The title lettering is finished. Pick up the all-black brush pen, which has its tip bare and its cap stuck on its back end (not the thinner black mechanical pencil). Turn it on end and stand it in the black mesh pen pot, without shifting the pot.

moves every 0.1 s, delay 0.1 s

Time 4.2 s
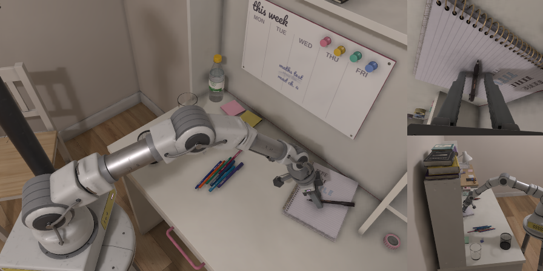C548 R596733385551586495510500600032e495631370

R500501500500500500468
R500500500
hold
hold
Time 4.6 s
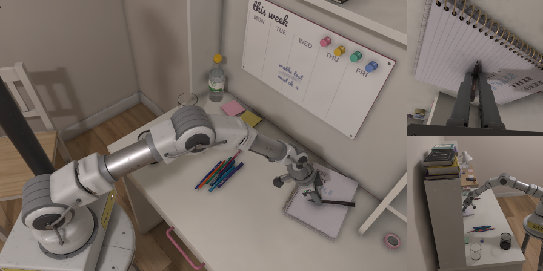C548 R596733385551586495510500600010e495631370

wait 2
R496492501
R492483503
R486472504500500503500
R480468504500500507500
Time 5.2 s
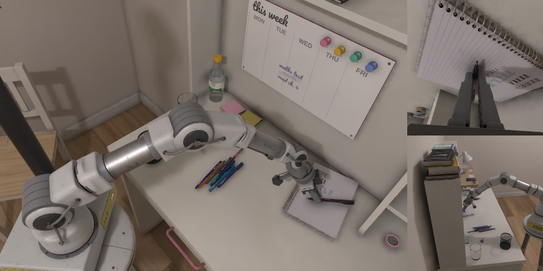C548 R594730385551586495510500600009e493628370

R473463506499499509500
R464462509499498511500
R457465513499497513500
R452470513500498515500
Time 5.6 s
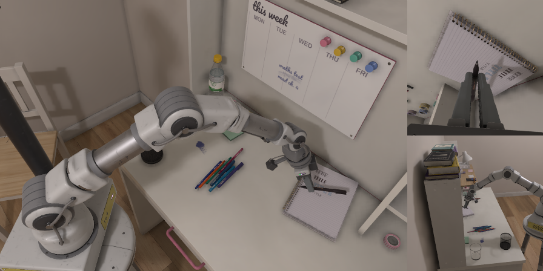C548 R583715388541591495508502600009e487614368

R448476515500498515500
R446480515499497515500
R444481517499497516500
R445482516499498516500
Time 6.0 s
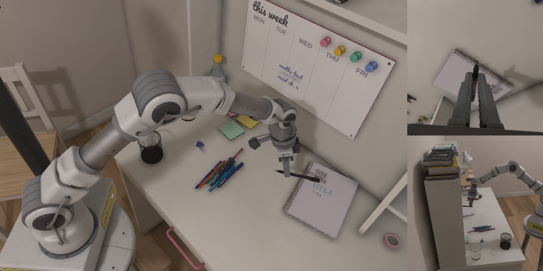C548 R562704393522597495504504600009e479603366

R444482517499498516500
R444482517499497516500
R445483518499497517500
R444483518500497517500
